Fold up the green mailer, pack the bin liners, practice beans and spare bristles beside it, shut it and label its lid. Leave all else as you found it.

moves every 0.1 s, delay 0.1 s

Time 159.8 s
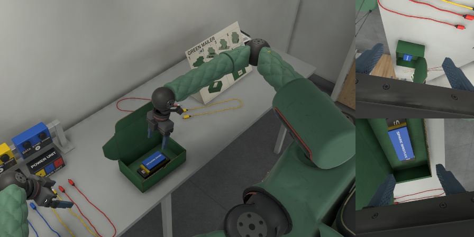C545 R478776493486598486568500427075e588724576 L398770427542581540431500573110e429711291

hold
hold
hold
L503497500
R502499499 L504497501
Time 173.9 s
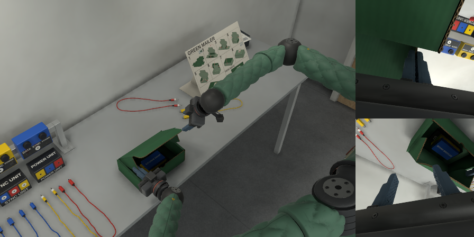C545 R505761509459586531499534406065e621722576 L455797477428504569431505428002e490733328

R484486497498488485500
R478492492497488487500
R470499487496486488500
R465505485496485489500
R464507483496486490500e465502466
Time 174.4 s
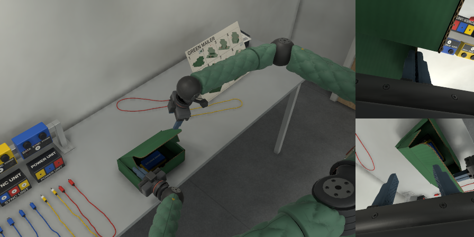C545 R491759505476596518530524408065e608718566 L455797477428505569431505428002e490733328

R463507483495485490500
R463506483495485490500
R464506483495485491500
R464507483495485491500
R467508484496486491500
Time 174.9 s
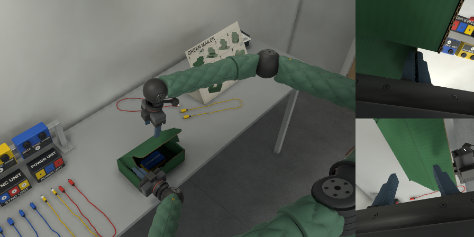C545 R470763496493600503558507419065e590719545 L455797476428504569431505428002e490733328

R481512481497490493500
R497515481499494496500
R503511490
R503503497500499500500
hold
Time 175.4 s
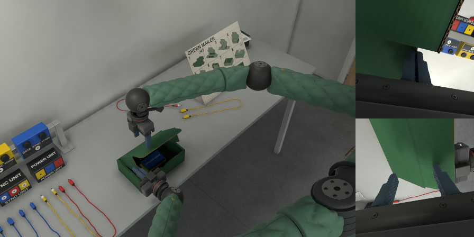C545 R464769489501600500567500426065e583722534 L455797477428504569431505428002e490733328

hold
hold
hold
R502498500
R503498500
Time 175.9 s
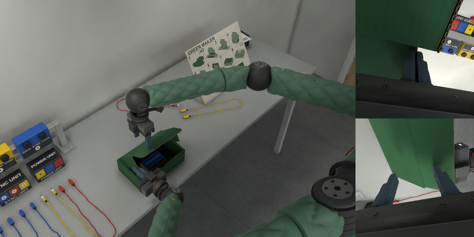C545 R464769489500600500567500426065e583722534 L455797476428504569431505428002e490733328

hold
hold
hold
R505504496e496504492
R508510493e497505494
R509512493e497509494
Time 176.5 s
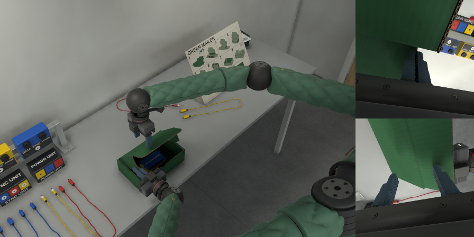C545 R466771487500600500567500426064e584723535 L455797477428504569431505428002e490733328

R507512495
R505514497
R503516498
R501517500501500502500
R500516502503500503500
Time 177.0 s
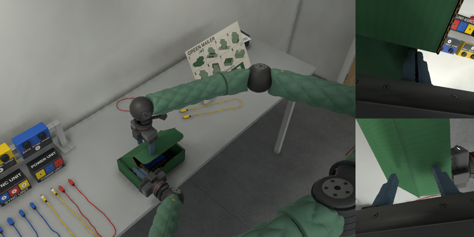C545 R467779486500600500567500426064e585728536 L455797476428503569431505428002e490733328

R498514505505500504500
R496512507506500505500
R495510508506500505500
R496508508505500505500
R498504506504500504500
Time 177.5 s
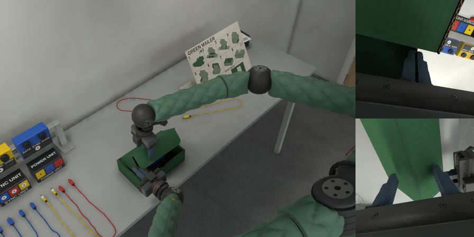C545 R465785488493599508567510426065e585729536 L455797477428505569431505428002e490733328

R500500503502500501500
R504495497498500498500
R508491493495500496500
R509487493495500496500e494499491
R507486495495501496500
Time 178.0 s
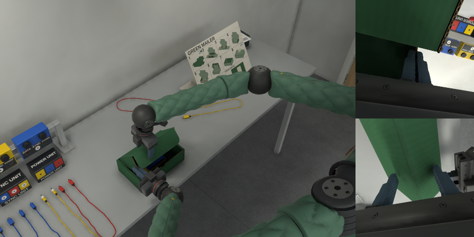C545 R466783486496600504567505426065e585729536 L454797477428505569431505428002e490733328

R505489497
R503495499499500499500
L502498500
hold
L502498500500500500516
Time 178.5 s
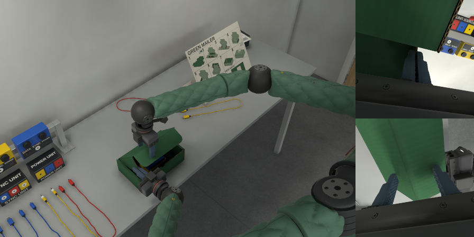C545 R467781486499600501567501426065e585728536 L455797477428504569431505428002e490733328

hold
hold
hold
L503498498501501501500
L512497488
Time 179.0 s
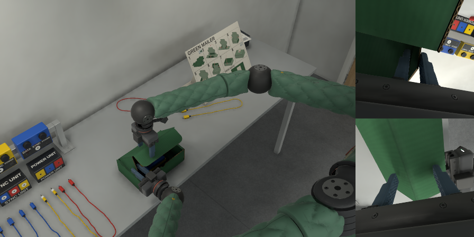C545 R467781486499600501567501426065e585728536 L455797477428504569431505428018e490733328

L520497479500502500500
L516497484
L507498494
R501499501
hold
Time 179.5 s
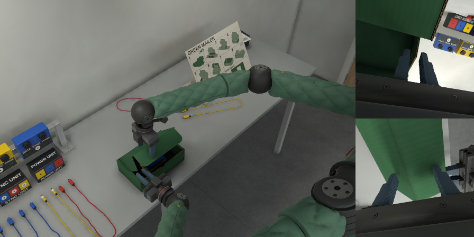C545 R467780486499600501567501426065e585728536 L461796470429504571429505429018e492732322

hold
L497498495497504494482
L492498491493507487500
L491498488492508484500
L492498489492508484500
